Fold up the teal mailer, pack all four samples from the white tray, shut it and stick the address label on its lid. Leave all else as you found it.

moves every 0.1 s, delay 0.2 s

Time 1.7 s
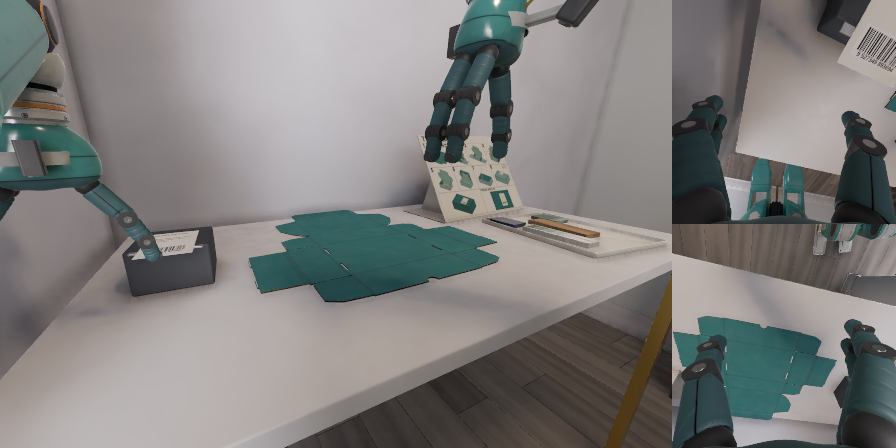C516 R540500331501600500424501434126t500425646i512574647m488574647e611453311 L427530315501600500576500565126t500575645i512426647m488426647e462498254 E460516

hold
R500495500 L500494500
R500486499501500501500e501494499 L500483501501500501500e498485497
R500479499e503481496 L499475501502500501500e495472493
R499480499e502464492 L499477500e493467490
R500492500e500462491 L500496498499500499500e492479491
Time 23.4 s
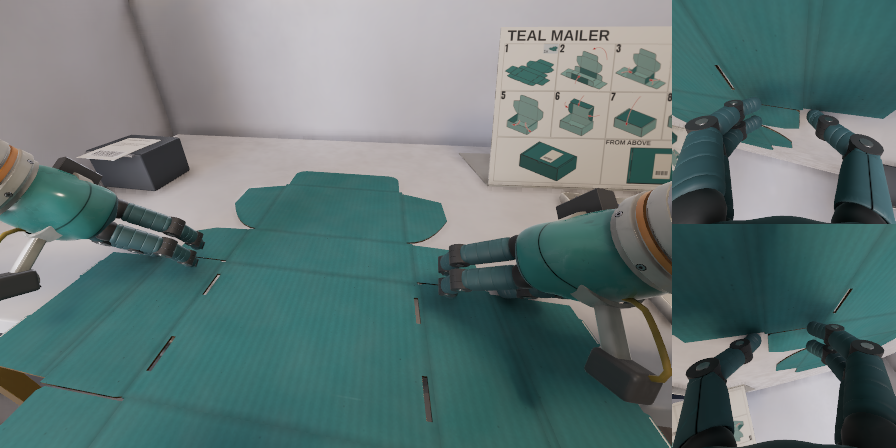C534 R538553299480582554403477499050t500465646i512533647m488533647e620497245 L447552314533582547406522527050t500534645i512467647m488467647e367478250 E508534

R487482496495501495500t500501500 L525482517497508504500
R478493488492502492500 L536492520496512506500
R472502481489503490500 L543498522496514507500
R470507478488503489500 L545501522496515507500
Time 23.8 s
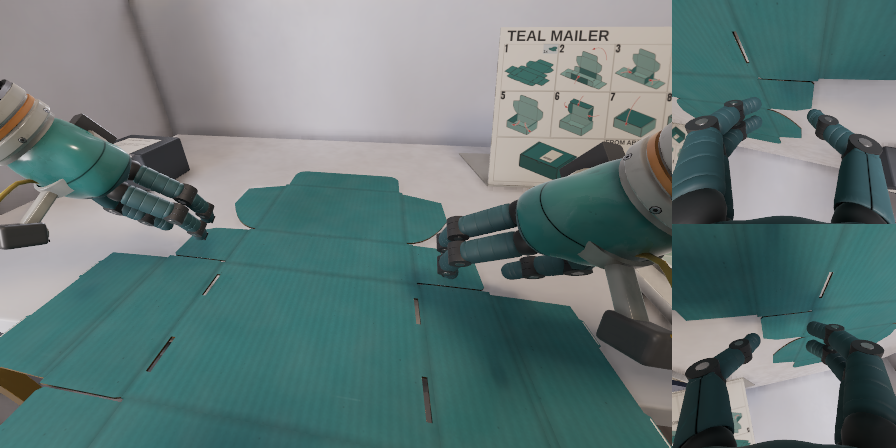C534 R536545299484584551402481501051t500465646i512533647m488533646e617494251 L453543319534584543408520533050t500535646i512467647m488467647e370476256 E508534

R472506479490502489500 L545501522496515508500
R483504487494501493500 L546501522496515508500
R494502495 L546501522496515507500
L546501522496515508500
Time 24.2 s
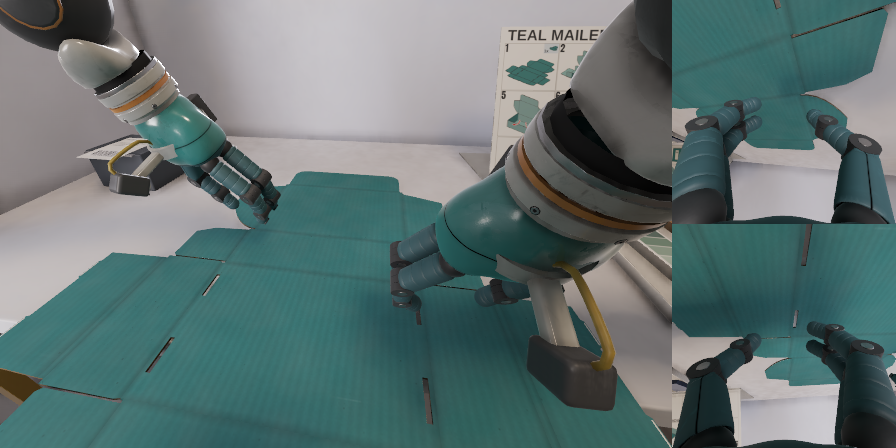C534 R525546289500592539400497506050t500466646i512533646m488533646e599498265 L472542328532590530415513552050t500534646i512467647m488467647e387482275 E508534

L546500522496515508500
L546500523496515507500
L545501523496515507500
L542501521497514507500
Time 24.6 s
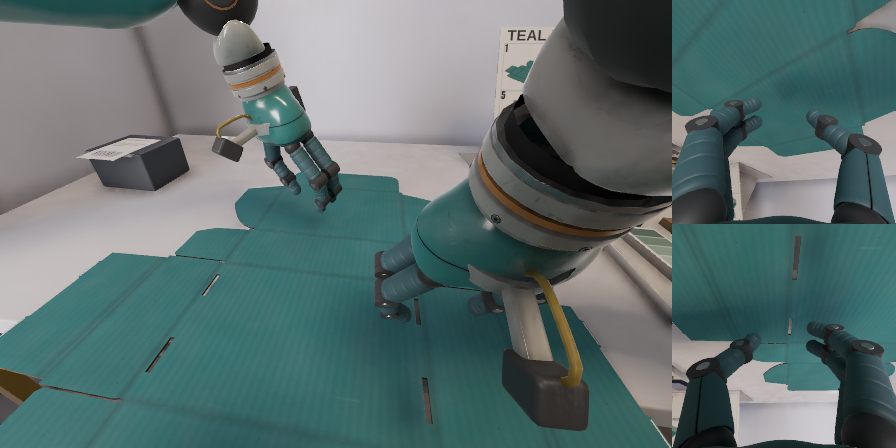C534 R523547288502593537400500506050t500466646i512533646m488533646e596499266 L492543338527595517428508569050t500534646i512467647m488467647e412483290 E508534

L538501519498513507500
L527501514499509505500
L512501507
hold
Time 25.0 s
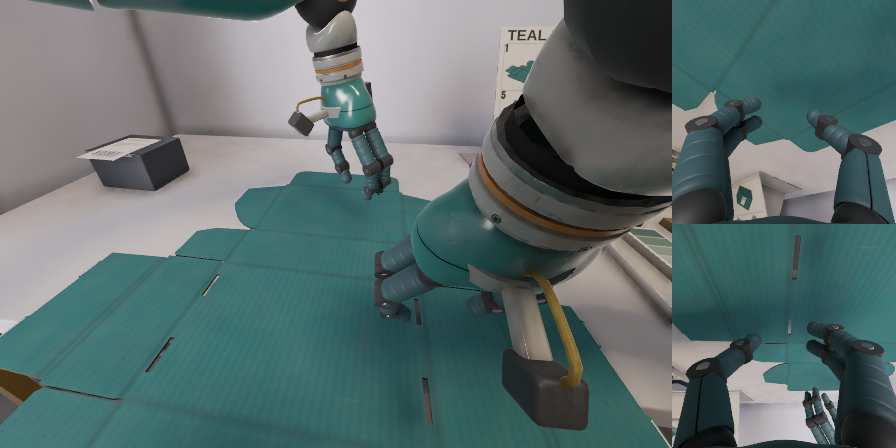C534 R523547288502593537400500506050t500466646i512533646m488533646e596499266 L510543347519598505445506583050t500534646i512467647m488467647e441480296 E508534

L498501501500500500500
hold
hold
hold
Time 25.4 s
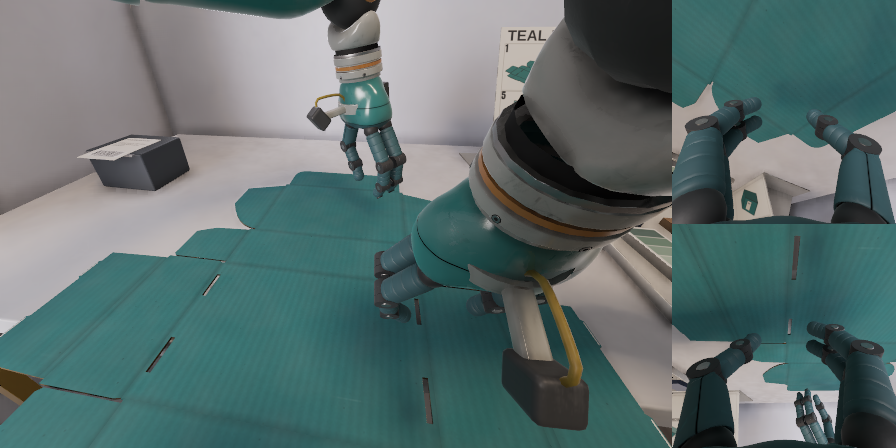C534 R523547288502593537400500506050t500466646i512533646m488533646e596499266 L513543349518598504447506585050t500534646i512467647m488467647e448480296 E508534

B499500500
B493502500
B481507500
B467512501
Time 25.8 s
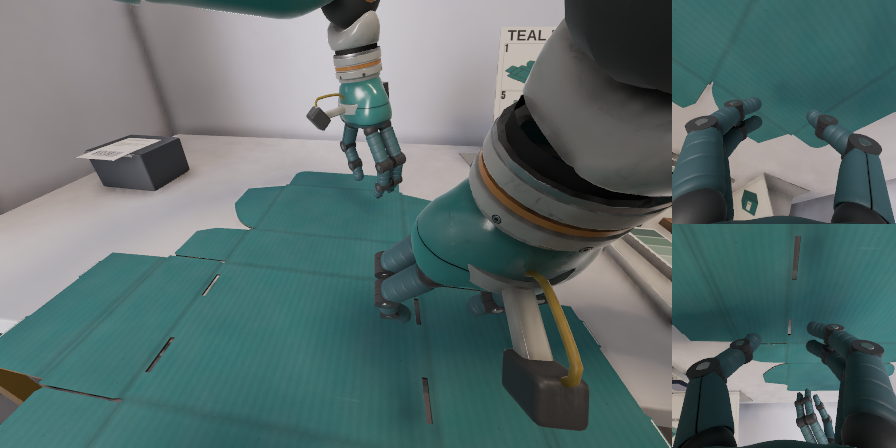C534 R523547288502593537400500506050t500466646i512533646m488533646e596499266 L513543349518598504447506585050t500534646i512467647m488467647e448479296 E508534

B456515501
B448518501
B444520502
B444520502
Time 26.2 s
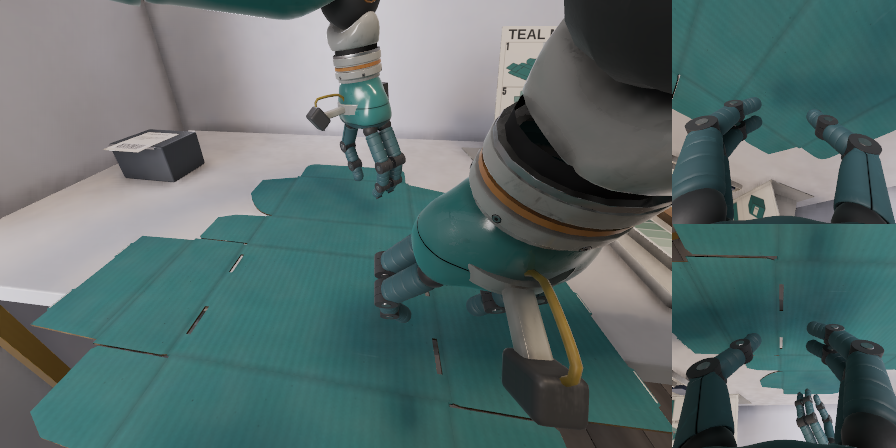C534 R523547288502593537400500506050t500466646i512533646m488533646e596499266 L513543349518598504447506585050t500534646i512467647m488467647e448479295 E508534

B448518501
B454516501
B464512501
R501501502 B477508501
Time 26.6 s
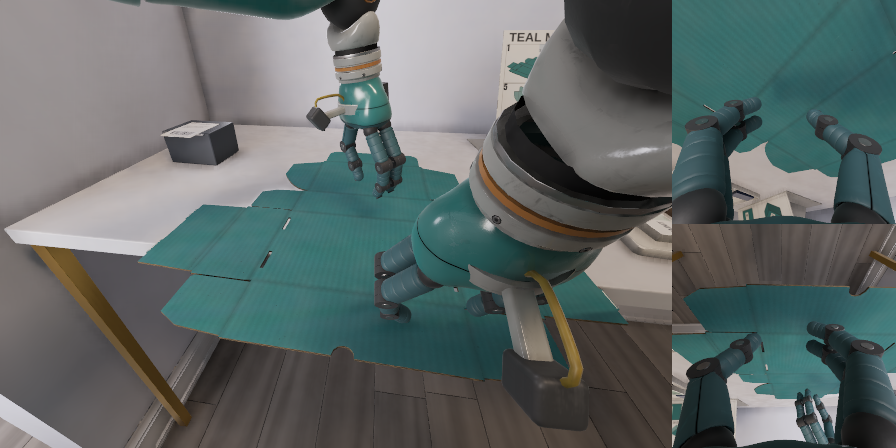C534 R523547288502593537400500506050t500466646i512533646m488533646e596499266 L513543349518598504447506585050t500534646i512467647m488467647e448480296 E508534

B491503500
hold
hold
hold
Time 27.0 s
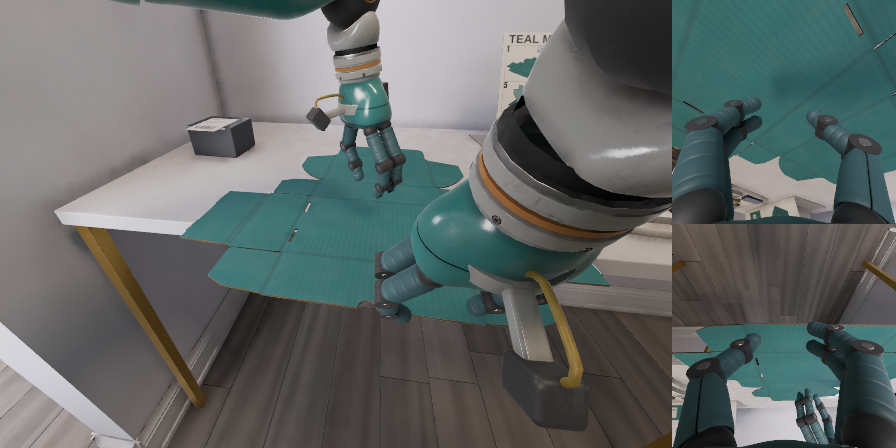C534 R523547288502593537400500506050t500466646i512533646m488533646e596499267 L513543349518598505447505585050t500534646i512467647m488467647e448480296 E508534

hold
L500499499
hold
hold
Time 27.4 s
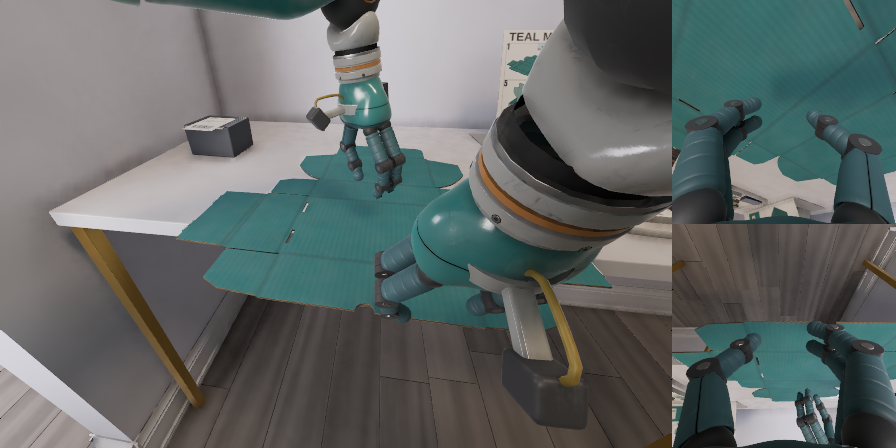C534 R523547288502593537400500506050t500466646i512533646m488533646e596499266 L513543349518598504447506585050t500534646i512467647m488467647e448480296 E508534

hold
hold
E495500
E482500
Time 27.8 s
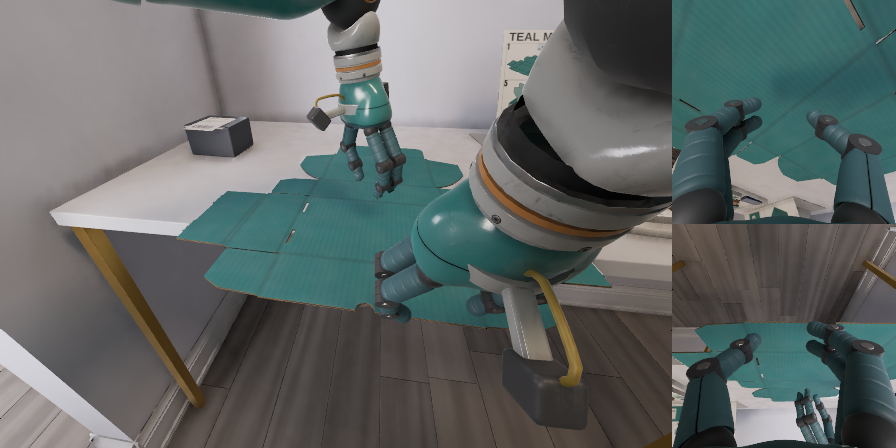C534 R523547288502593537400500506050t500466646i512533646m488533646e596499266 L513543349518598504447506585050t500534646i512467647m488467647e448480296 E508534

E469500
E468500
hold
hold
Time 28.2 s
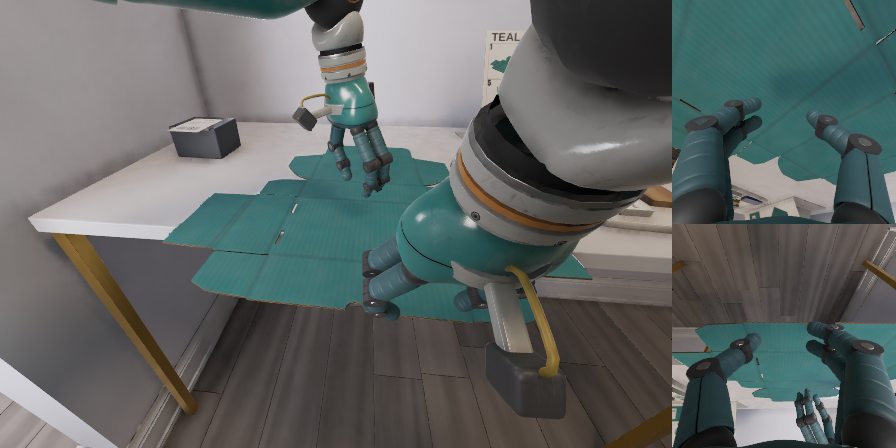C534 R519547289500593537400500500050t500466646i512533646m488533646e594499272 L506543349517598505442506582050t500534646i512467647m488467647e444480292 E504534

hold
hold
hold
hold
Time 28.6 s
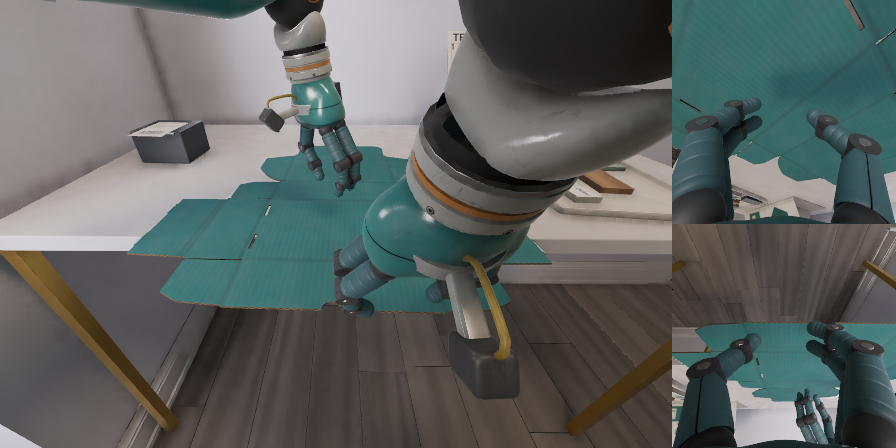C534 R515547291497593537400500493050t500466646i512533646m488533646e590499278 L497543349517598507436506577050t500534646i512467647m488467647e439480288 E500534

hold
R495519492502499500500 L499514503501500500500
R491538487504499499500 L497526506
R494545494507500500500 L498528505501501500500
R498540508509500501500 L499519503
R501524521 L500517501
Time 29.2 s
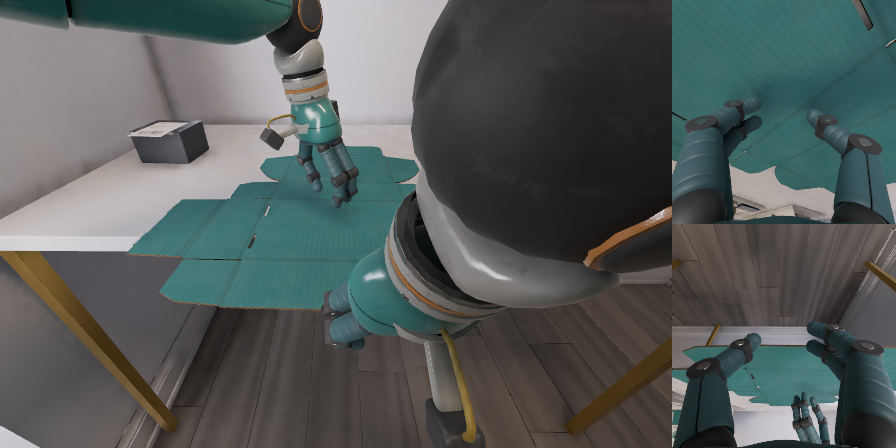C534 R512557287497591540400500492050t500466646i512533646m488533646e588504276 L496550351517598507437505577050t500534646i512467647m488467647e441482287 E500534

R501503527502499500500 L500518499
R501482521 L500519499
R501468512 L500519499
R500460512 Lt500501501
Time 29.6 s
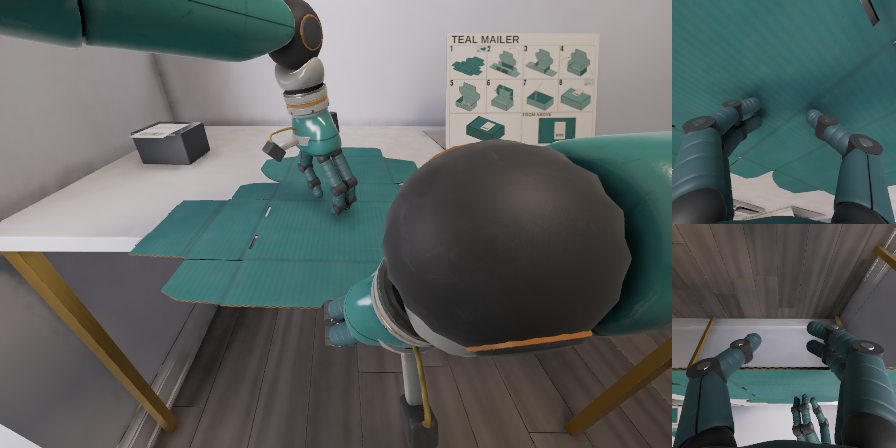C534 R512565296497588547400500492051t500465646i512533646m488533646e588508275 L496553352517598509437503577049t500534645i512467646m488467647e443485287 E500534

R500460516500500500500t500501499
R501463523e501475513
R501468530e502475512
R501477537m500498500e502480509 Lt500501502i500500503
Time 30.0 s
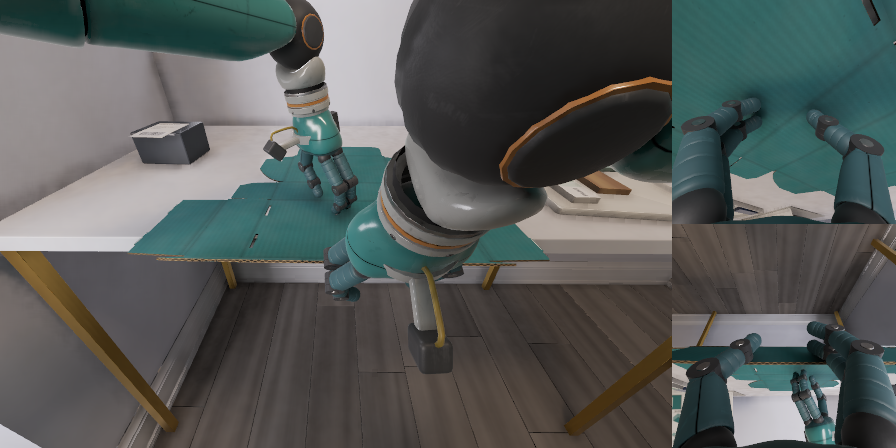C534 R512550300496588547400500492051t500466645i512533646m488534647e589501279 L496553352517598509436504577050t500534645i512467645m488467647e444485287 E500534

R501487541e501485507
R502497542
R502508539m500498500
R502516534 Li500499503
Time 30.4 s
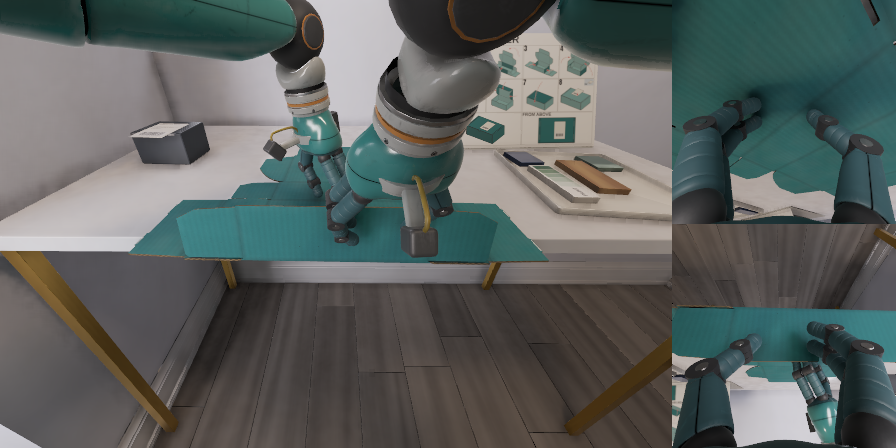C534 R512543314497588546400501491050t500466645i512533646m488534647e588493283 L496553352516598509436503577050t500534645i512467646m488467647e444485287 E500534

R502520528
R502515519t500500501
R503509512500501502500
R509498499500499506500 Lt500497501i500495503
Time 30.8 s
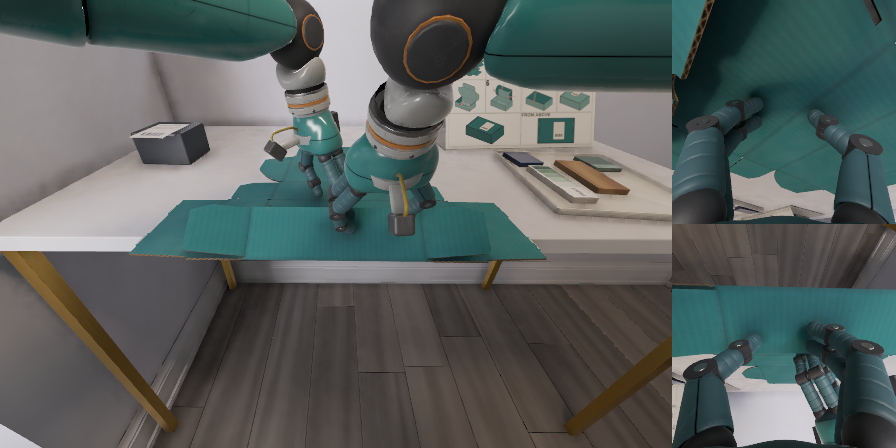C534 R512548325497588547400501491050t500466644i512533646m488532646e587493284 L496553353517598510436503577051t500537646i512470646m488467647e444485288 E500534

R515488485500497510500t500500502 Li500494503
R520486473500496515500t500497502m500500501 Lt500497501
R523489468499495518500m500501500 Li500495502
R526495468498494518500t500497501
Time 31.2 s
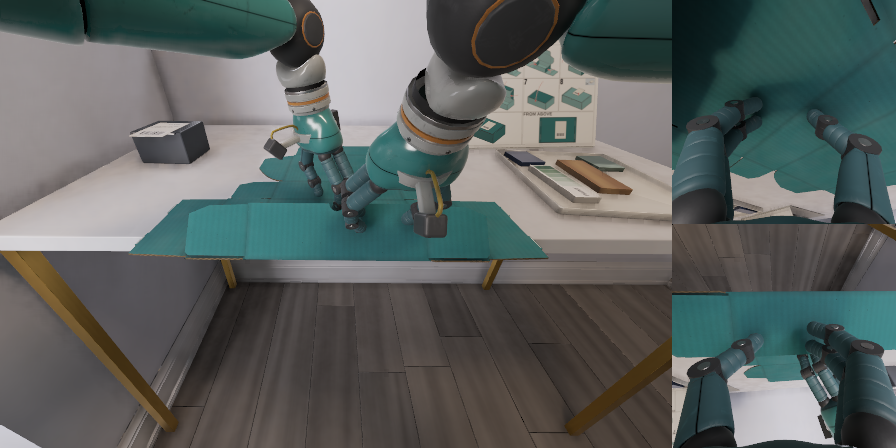C534 R516544319487587547401491488048t500468645i512533646m488532647e594493280 L496552352517598509436503577050t500534646i512468647m488467647e443484287 E500534

R526498471497494518500
R526499479494494517500t500499500 Lt500499500
R525498487492494516500t500501499 Lt500499500
R522496496490494515500 Li500495502
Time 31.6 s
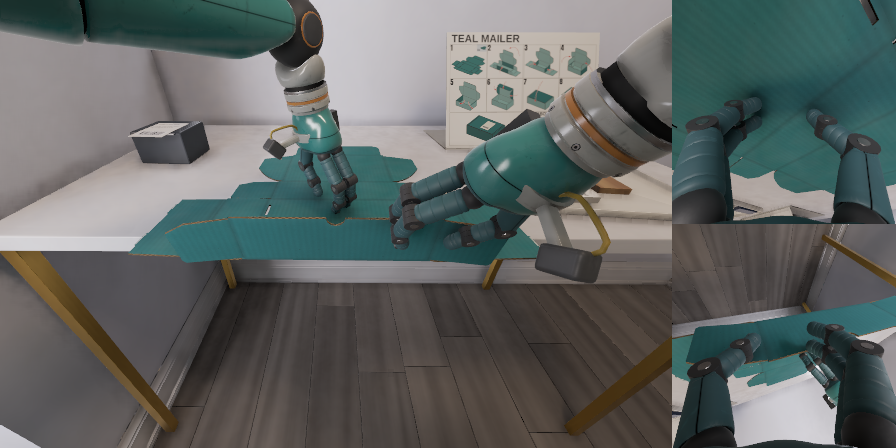C534 R526542305461582541408465482051t500465647i512533646m488533647e618491263 L496552353517598509436503577049t500534646i512468647m488467647e443484287 E500534

R519495505489494515500
R513493521488496513500
R506492534487497511500
R496492538486498510500e483506525 Li500494502
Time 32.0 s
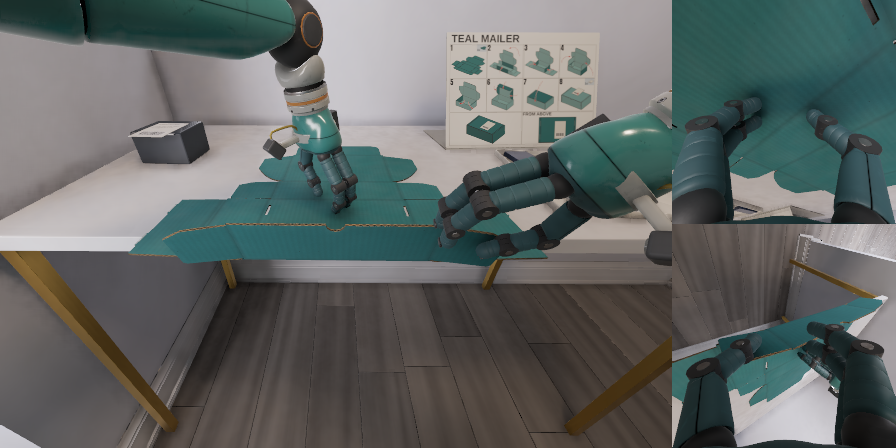C534 R535540304441577525419444482050t500466646i512533646m488533647e630480251 L496552353517598509436504577050t500534646i512468647m488467647e443484287 E500534

R489493536485498508500
R480494530485498505500
R472495523487499503500
R466498512491500500500 Li500494502
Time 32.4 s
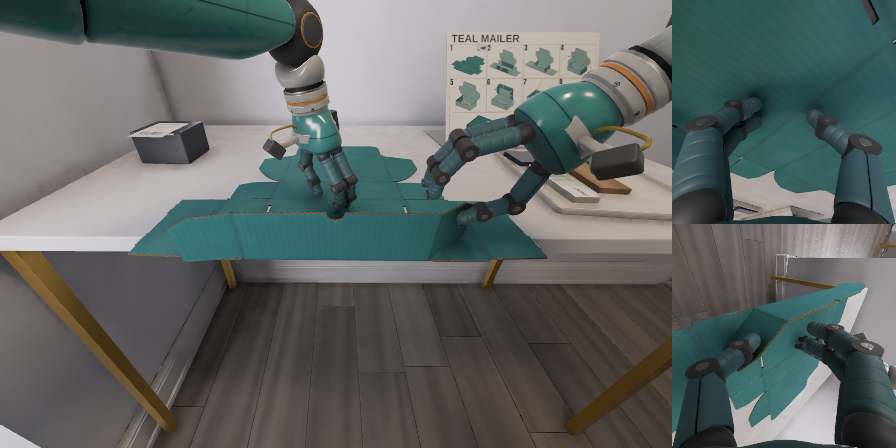C534 R533537319432572507427432494052t500464646i512533646m488533647e624482260 L496552353517598509436504577049t500534645i512467646m488467647e443484287 E500534

R464501500494500498500
R467504490493500497500t500503499
R472506483491500496500e485497514
R478508480491500494500
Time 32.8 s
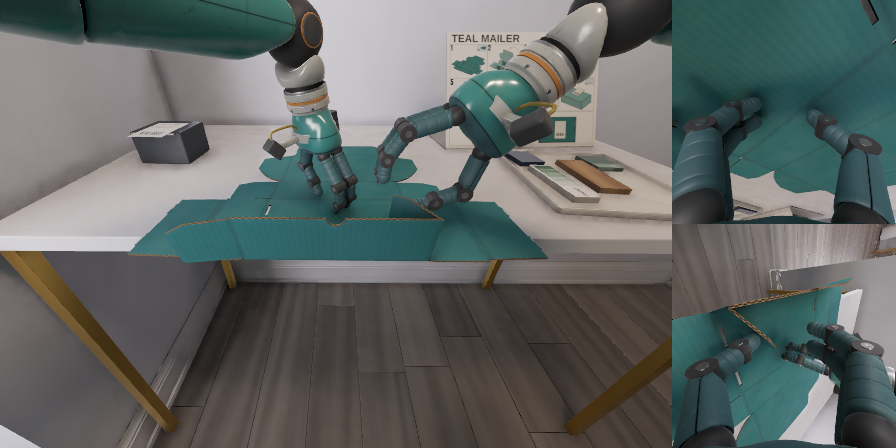C534 R518536321432573497427432502051t500465646i512533646m488533647e612485271 L496553353517598509436503577049t500534645i512467646m488467647e443484287 E500534

R484509481492500494500 Li500494502
R491506489495500496500
R498503497 Lt500500501
R501501501499499500500t500500501
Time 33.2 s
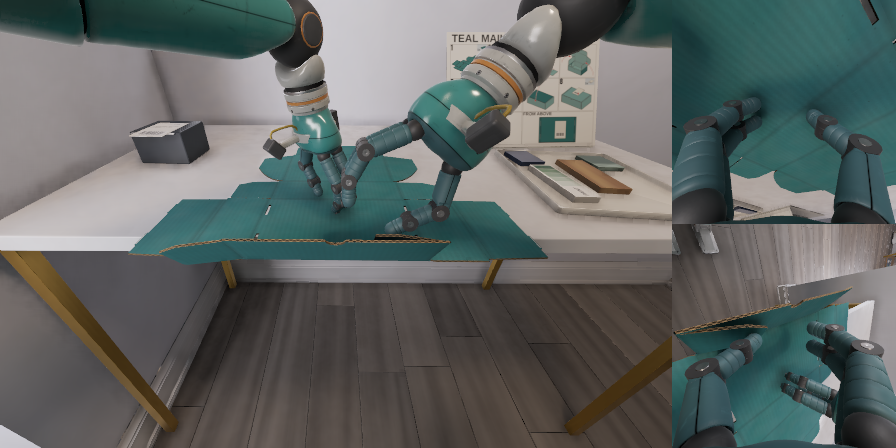C534 R510539313438578489421439510049t500467645i512533646m488533647e606483276 L496552353517598509436503577049t500534645i512467646m488467647e443484287 E500534

hold
R500501502
hold
Rt500499500
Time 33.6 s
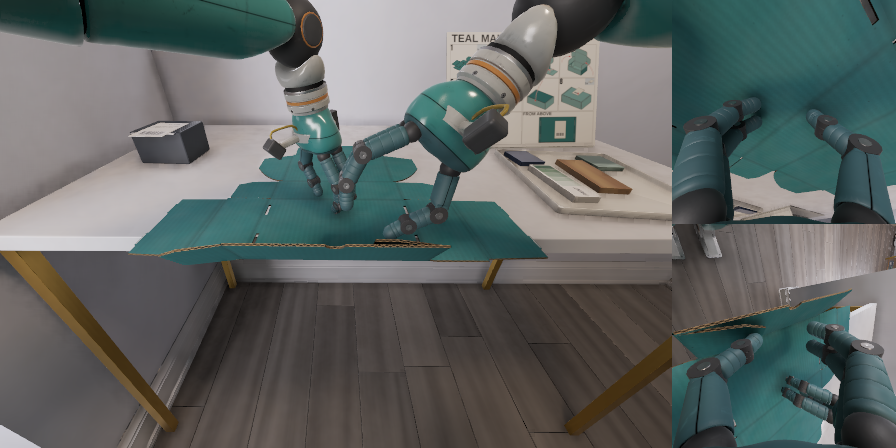C534 R510539312439578487421440510049t500467646i512533646m488533647e605483277 L496552353517598509436503577049t500534645i512467646m488467647e443484287 E500534

R500502503
R500503503t500498500
R500503503 Lt500501501
hold
Li500493503
hold
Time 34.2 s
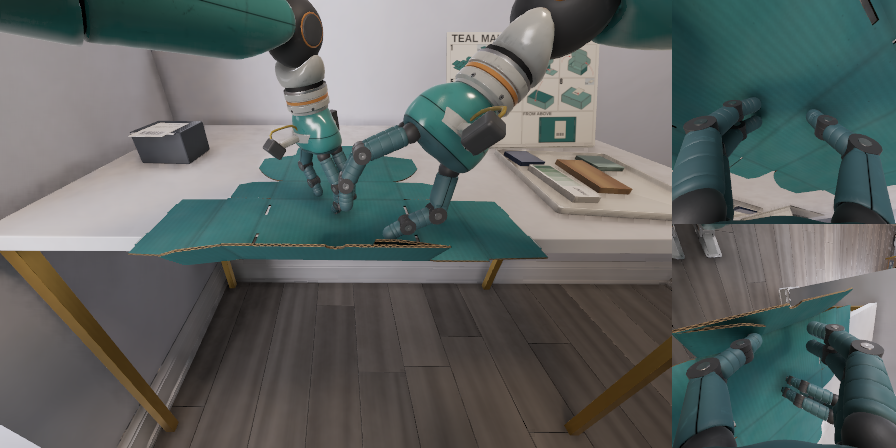C534 R510539313439578487421440510050t500466646i512533646m488533647e605484277 L496552353517598509436503577049t500534645i512467646m488467647e443484287 E500534

R502495506502500500500 L500517496
R509481516507500500500 L500513496
R516471526511500500500 L500508496
R522473530513500500500 L500503497
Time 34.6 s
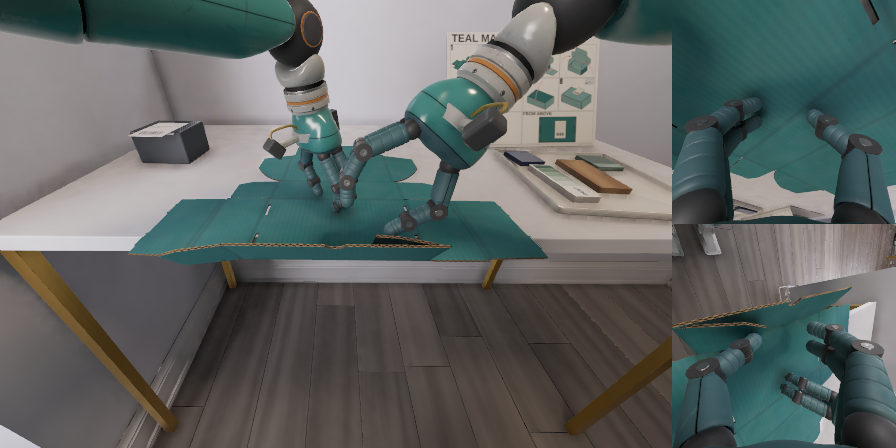C534 R510537314439578489421439508050t500466646i512533646m488533647e605483277 L496552353517598509436504577050t500534646i512468647m488467647e443484287 E500534

R526482530513500499500 L499498495499501500500
R531493530513500498500e511490492 L497494490499503501500
R535501530513500498500 L493492485499505503500t500499500i500501499
R536506530512500497500 L489497477498507506500t500499499i500505498
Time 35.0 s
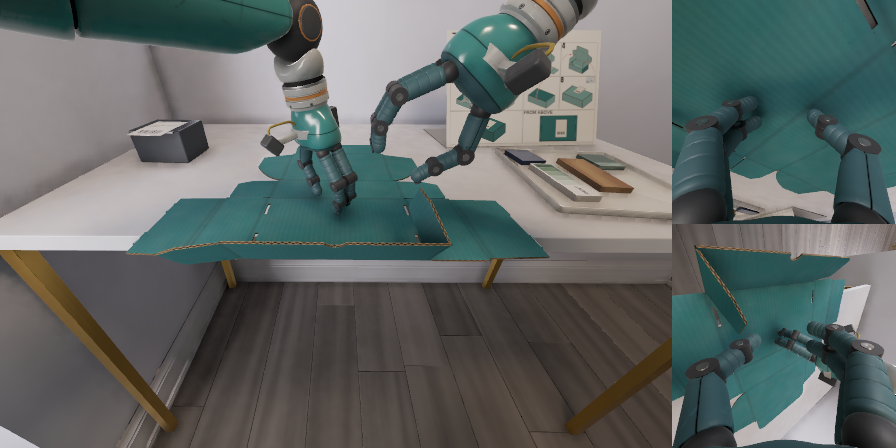C534 R520526327439579505421439496051t500465646i512533646m488533647e610477275 L496551351516598508437504578053t500535646i512462649m488467647e441484287 E500534

R535510531511501497500 L487502471497509507500i500505498
R532513533511501497500 L486503470497510507500i500503499e480496499
R527516534510501497500 L486504471497510507500i500502499
R521521536509501498500 L487506474497509507500
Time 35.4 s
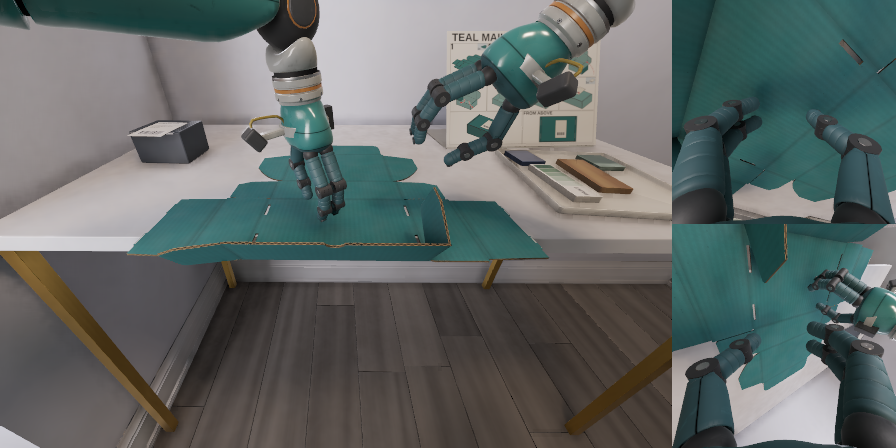C534 R536529342442579520419444486051t500465646i512533646m488533647e614476271 L491549340509600504447501585050t500534646i512466647m488467647e433483287 E500534

R518525537509501498500 L490510480497507505500
R516525537508501497500 L495514489
R513523532507501497500 L499514496500501501500
R506520517 L500508498504500501500
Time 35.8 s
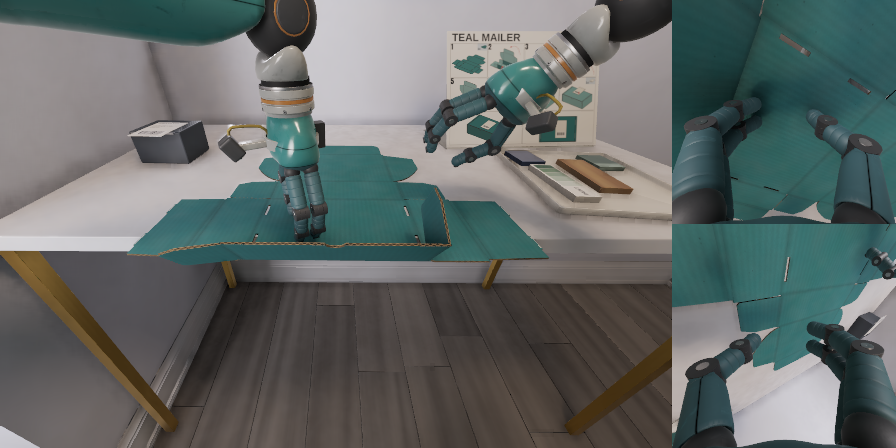C534 R544537358444577531417449479051t500465646i512533646m488533647e610482273 L486551330501600501457499590049t500534645i512467647m488467647e426482286 E500534

R500518504501501500500e495506502 L500505498508500500500
R498517500 L500505498510500500500
R498516500 L500505498510500500500
R497516500 L500505498510500500500t500501500
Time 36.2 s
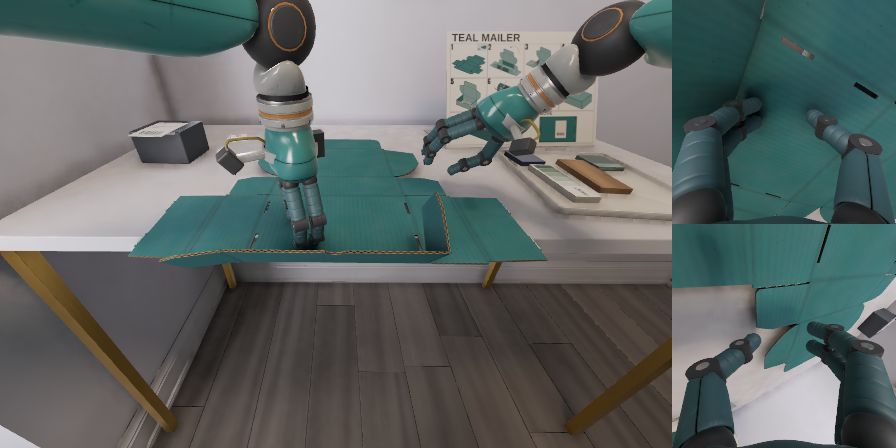C534 R546544365446576535416451477051t500465646i512533646m488533647e604486276 L486553330500600509457492590049t500534645i512467646m488467646e424483285 E500534

R494513500 L500505498509499501500
R487507501 Li500499501
R480503501 L500505501501500500500m500499501
R476501501 Lm500498501
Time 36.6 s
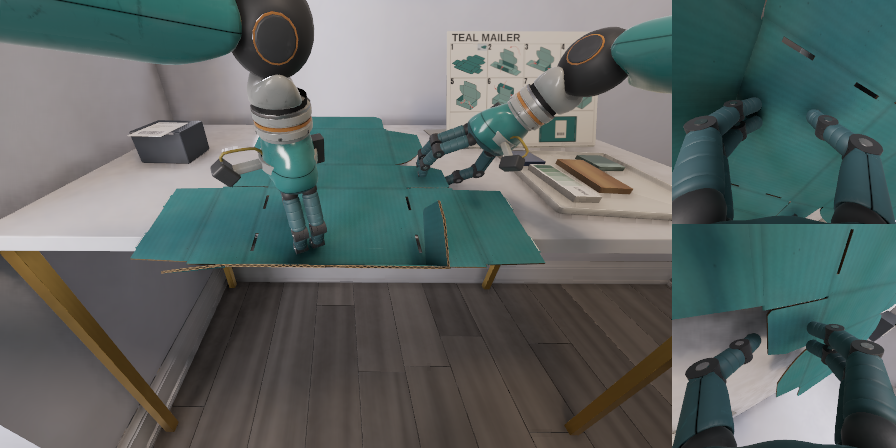C534 R544550365446576535416451477051t500465646i512533646m488533647e603489276 L486553329499597522457480588049t500534645i512468646m488468646e420483284 E500534

R481500501 L500506502497500500500
R490498500t500501500 L500508503490499501500t500500501
R498497500 L500510505485499501500m500498501
R501496500 L500512505482500500500i500498501
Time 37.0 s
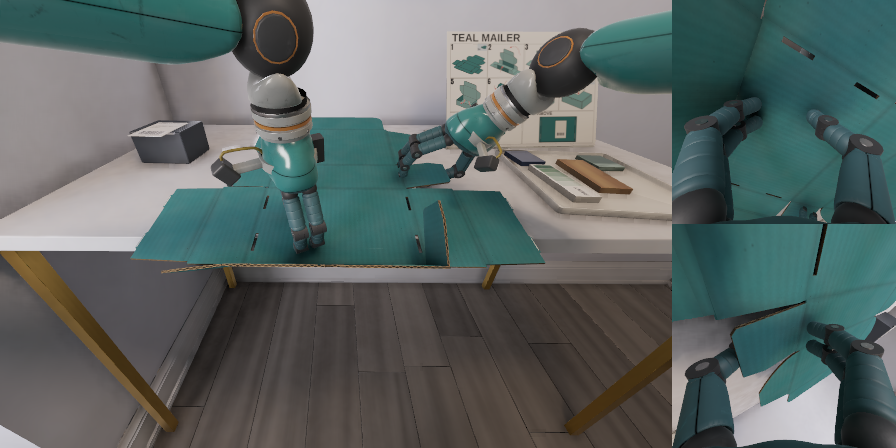C534 R536549365446576535416451477051t500465646i512533646m488533647e599490278 L486553329500598519458483589049t500534645i512468647m488468646e420483284 E500534

R497493500498500500500 L500514504484500500500m500498501
R486487501495500501500t500501500 L500513501491499500500m500498501
R475483502493500501500 Lt500502501
R469483503492500500500 Lt500503501i500501499
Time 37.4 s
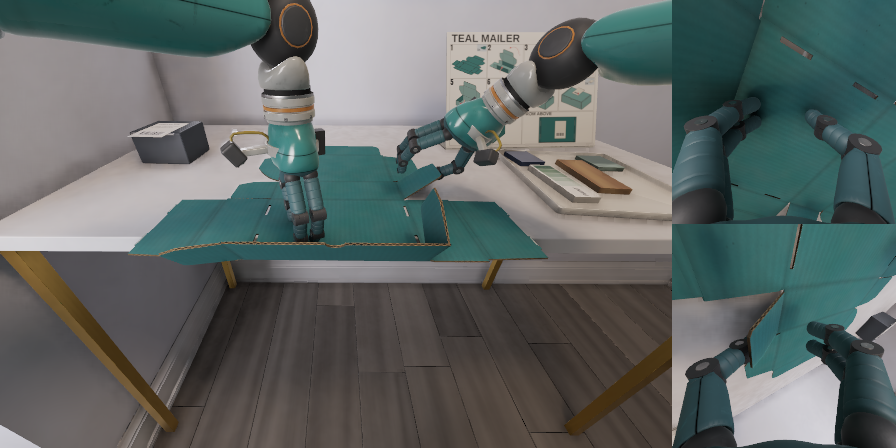C534 R535547364446577534416450478051t500465646i512533646m488533647e599489279 L486553331500600497457503590049t500532645i512466647m488466647e428483286 E500534

R467488504491500498500t500502499e471486518 L500513498t500503502
R467497504491500497500e466488517 Lt500504502i500502499
R468505504493501497500e464494514 Li500501500
R472513503495501496500t500502500
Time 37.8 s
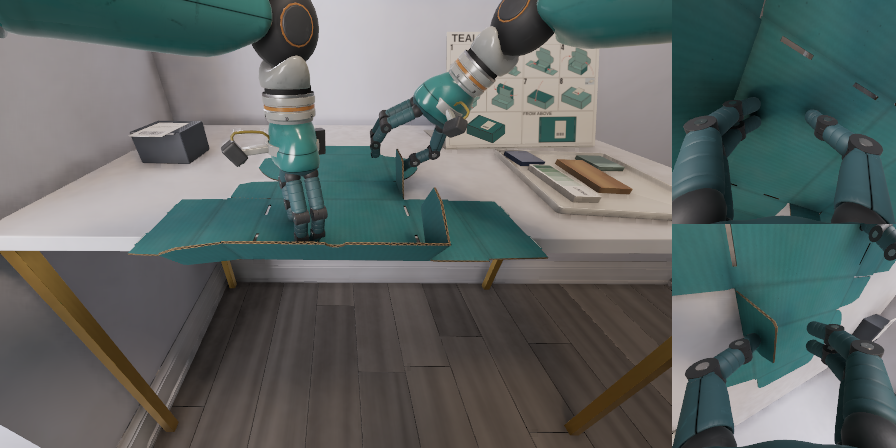C534 R522540365447581524415449484051t500465645i512533646m488533647e589484285 L486553331500600497457502590049t500532645i512467647m488466647e428483286 E500534

R477519502497501496500 Lt500505502m500501500
R483522501499501496500
R488519501501501496500
R494510501501501498500 Lt500506503
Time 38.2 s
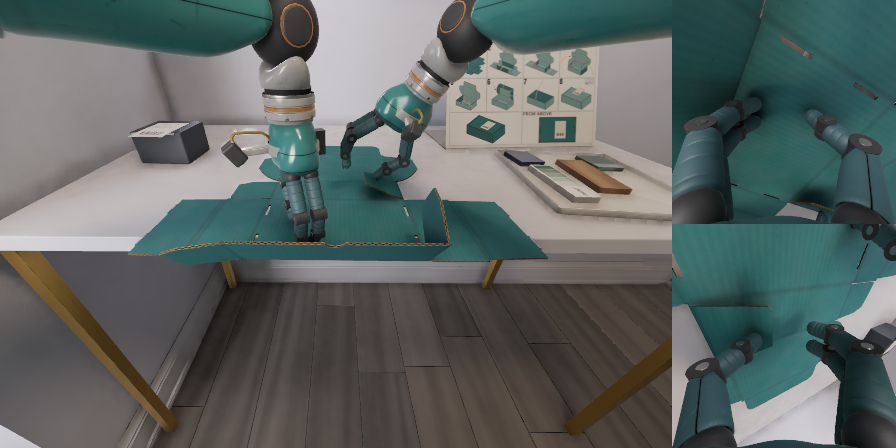C534 R510547365452585520412453489049t500467645i512533646m488533647e574483289 L486553331500600498457502590049t500532645i512467647m488466647e428483286 E500534

hold
Rt500498501
Lt500506502
R502501498499498500500t500497501
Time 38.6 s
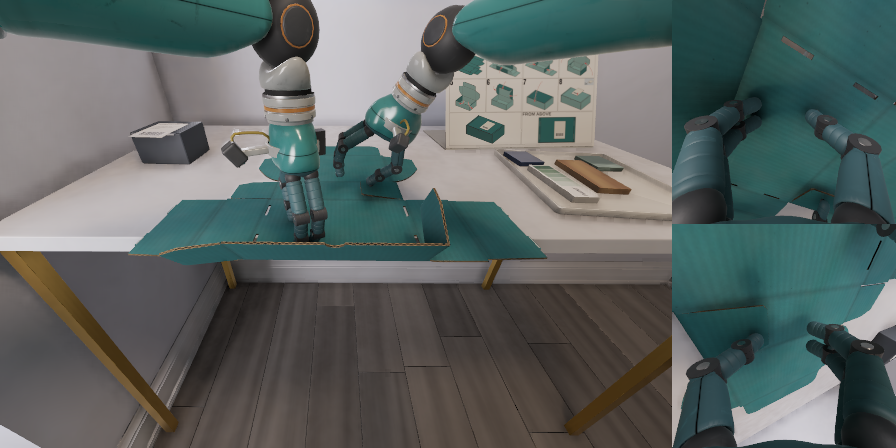C534 R508549365455587522411456489048t500468645i512533646m488533647e571484290 L486553331500600498456502590049t500533646i512467647m488467647e428483286 E500534

R511491491499493497500 Lt500507502
R519481485500488493500t500496501
R518478480501485492500
R512483475500484492500t500499500
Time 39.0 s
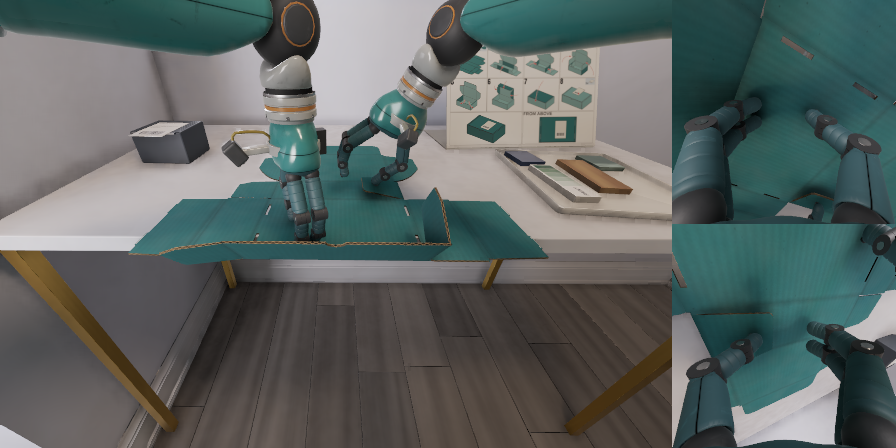C534 R512547362457589518410460483050t500466645i512533646m488533647e574483289 L486553331500600498457501590049t500533646i512467647m488467647e428483286 E500534

R509488472499484492500t500501500 Lt500508502
R506492475500484492500e513486498 L500510499
R502499484500486492500 L500502499
R499502491500487492500 L499491499497499498500t500508501
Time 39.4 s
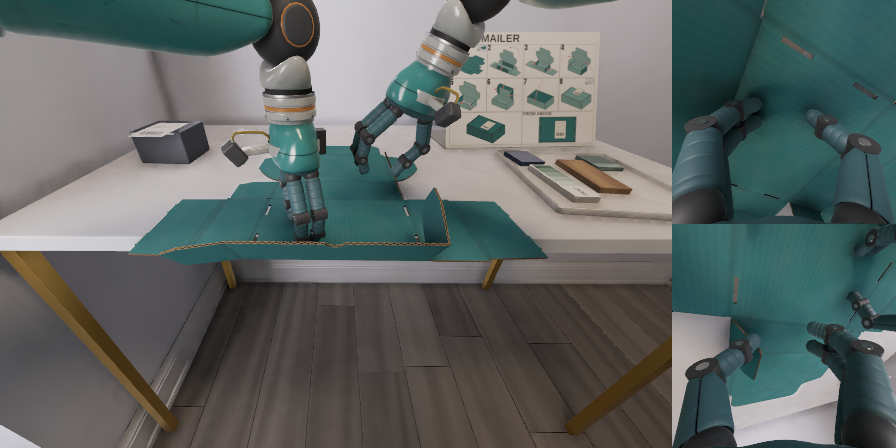C534 R517540350465593510412471461051t500465646i512533646m488533647e584477288 L486553331499600498457501590049t500533646i512467647m488467647e428483286 E500534

R498505493499488492500 L498477500499494495500
R499504492500488492500 L498467500501490493500t500498499
R499506491500488492500 L498467498502487491500t500494499e477486497
R499507491500488493500 L497470496502486490500t500494499
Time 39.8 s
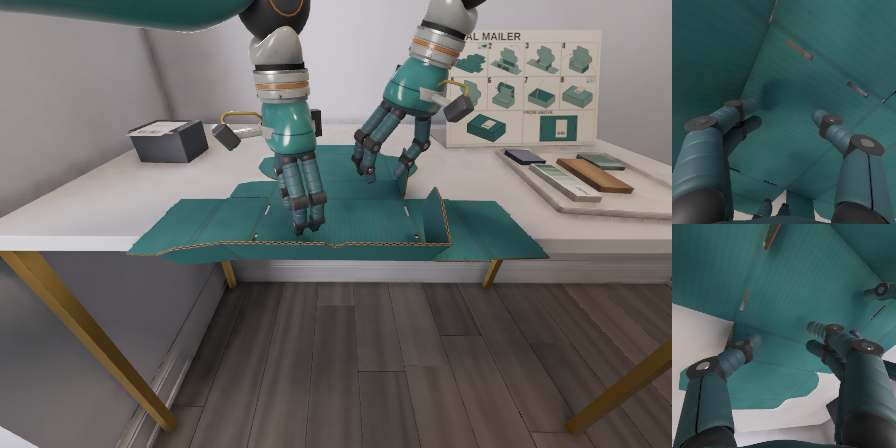C534 R518540345475597505419482445050t500466646i512533646m488533647e583473289 L486545330504600498452504587057t500541647i512467647m488467647e425481286 E500534

R498507492500489493500 L493475494501486490500
R497508491500489494500 L490481489500485490500
R496508491500490495500 L487488484500485490500
R497508490500491496500 L484493481500486490500
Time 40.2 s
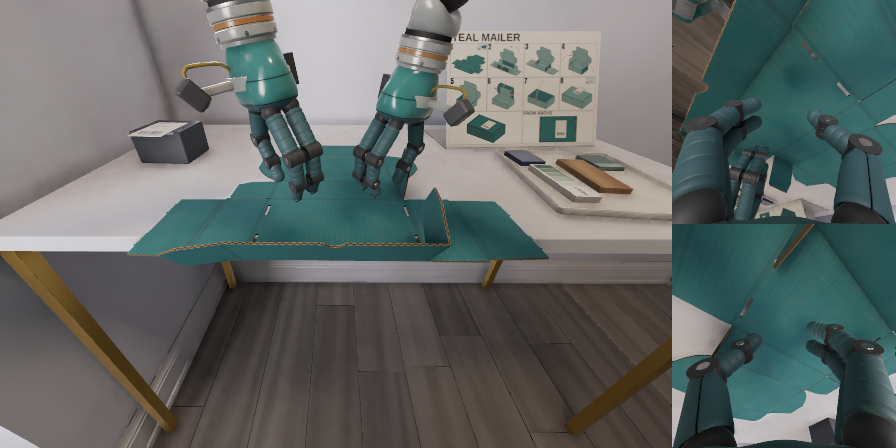C534 R517542341485599502428491431050t500466646i512533646m488533647e580473290 L484533328518598503435509576051t500535646i512467647m488467647e414476283 E500534

R496508490500491496500 L483495479500486490500
R496508491500491496500 L483495478500486490500
R495508491499491497500 L482495478499486490500
R495508490499491497500 L482496479499486489500
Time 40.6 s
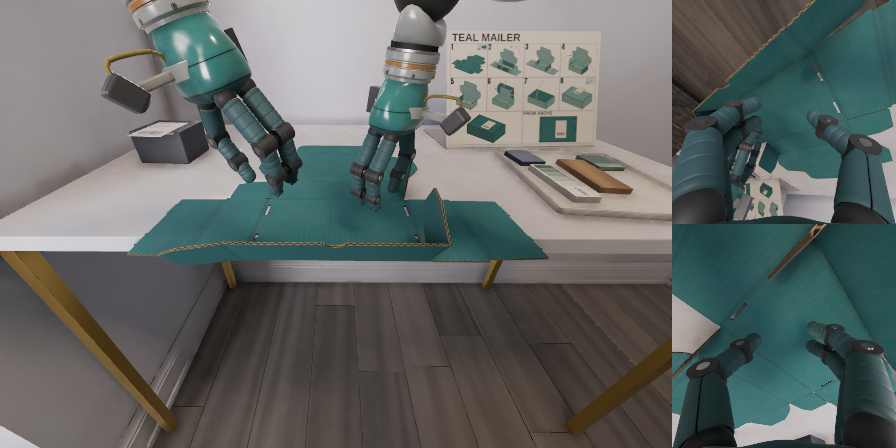C534 R516545337491600501439495421050t500466646i512533646m488533647e578473290 L478528320531594511422519560050t500535646i512467647m488467647e398477275 E500534

R496509490500492496500 L483497478499486489500
R496508491500492496500 L483501476499486490500
R496508491500491497500 L483510473498487489500
R496509491499492497500 L484520470498487488500
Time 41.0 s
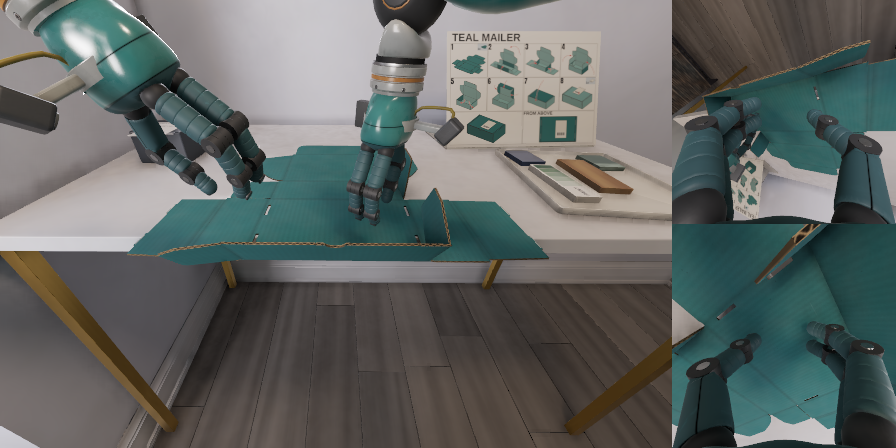C534 R514548333496600500449498414050t500466646i512533646m488533647e576474290 L470526310543588518415532542050t500535646i512467647m488467647e383478262 E500534

R497513494498495498500 L485529469497488488500
R499516498497498499500 L488534478497489489500
R500518500496500500500e492508500 L495538501498492491500e496518485
R500515501497500500500 L500531521497496493500e506518503
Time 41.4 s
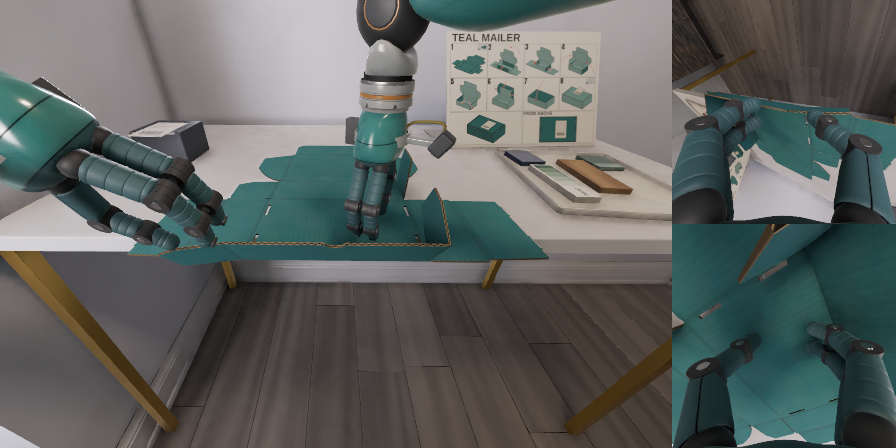C534 R513553330500600498458498409050t500466646i512533646m488533647e573476291 L464536298553581525416548524050t500535646i512467647m488467647e371480244 E500534

R500511500 L501509530492499492500
L500489533488501492500
Rt500497501 L501483534486502493500
R500510498497500501500 L508481532486502493500m500503500
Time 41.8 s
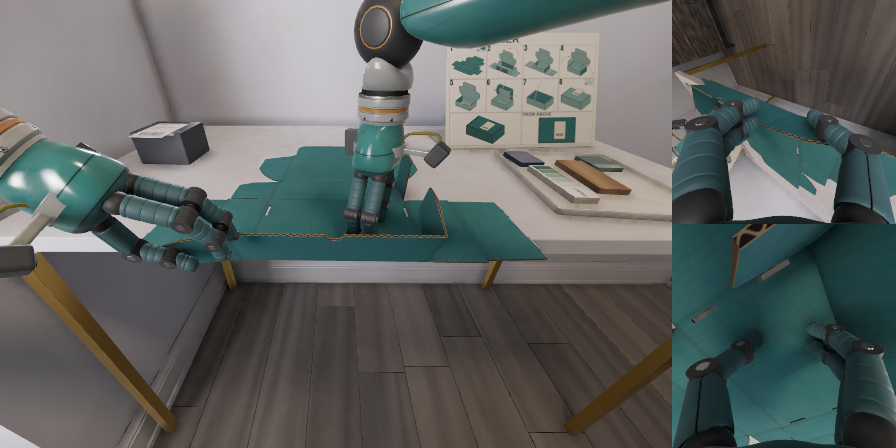C534 R513555331501600497458498409048t500468645i512533646m488533647e571477291 L463543306562575522422560515052t500535646i512467647m488464647e372486243 E500534

L517482529485501495500
Rt500496502 L526486524487500498500
L533491515492500500500t500497500
Rt500495502 L536497506495500501500t500496499
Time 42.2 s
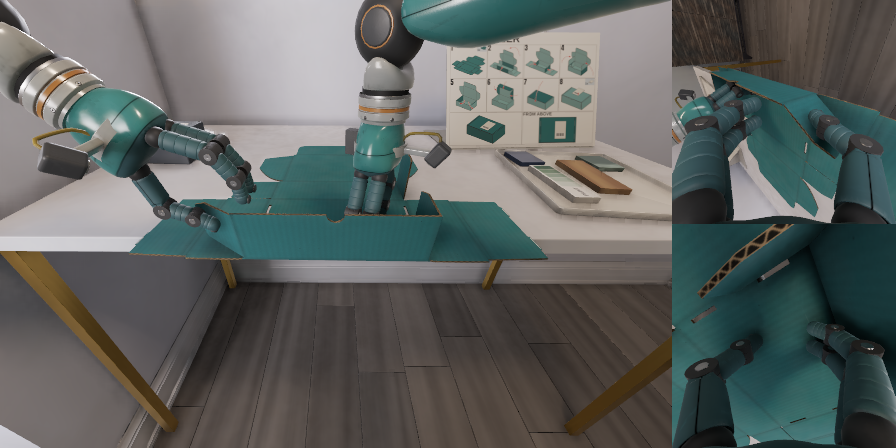C534 R513555331501600497458497409048t500468644i512533646m488533646e571477291 L468536318569572504428569503052t500537646i512467647m488467647e380488255 E500534

L536502498493500503500t500494499
Rt500495502 L532507491491500506500t500495499
Rt500494502 L525509486490500507500e519496517
Rt500494503 L517508486491500507500
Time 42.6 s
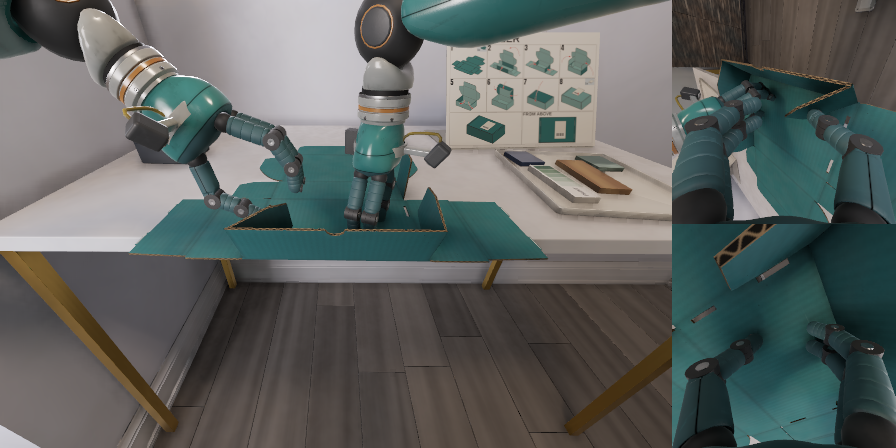C534 R513555331501600497458498409048t500468644i512533646m488533646e571477291 L483535319567574495426567495050t500534645i512467647m488467647e391490266 E500534

L508504493
Rt500493503 L502501499
R500511499
Lt500501501
